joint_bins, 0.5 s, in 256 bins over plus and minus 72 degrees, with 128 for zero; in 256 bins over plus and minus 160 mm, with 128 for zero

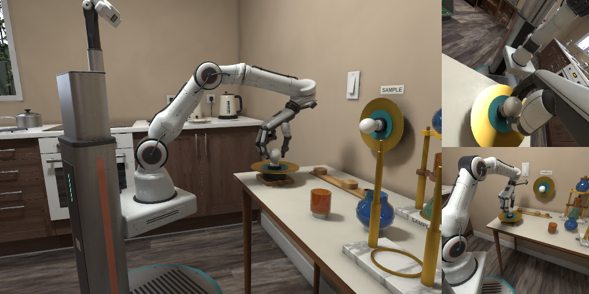R joints 31 32 72 -58 149 125, 481 -261 116, -1 -1 -100, -81 59 0, 46, tips 17 33 176, 34 101 178, 8 99 177, -14 61 80, -31 59 73. Torso joints 332. Base. Camera -428 -929 366, 66 73 -19, 74 -68 -3

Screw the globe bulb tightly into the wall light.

129 128 128 132 127 134 57 129 128 128 128 128 128 128 128 128 128 128 128 128 128 128 128 128 128 128
